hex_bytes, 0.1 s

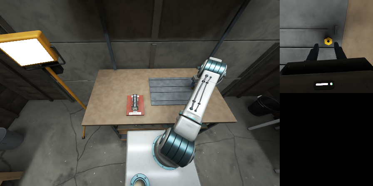R 519 733 619, 0 100 0, 99 0 11, 45. Base. Camera 795, 0 81 59, 100 0 0

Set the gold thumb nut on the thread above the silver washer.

809818803800800800983800800800
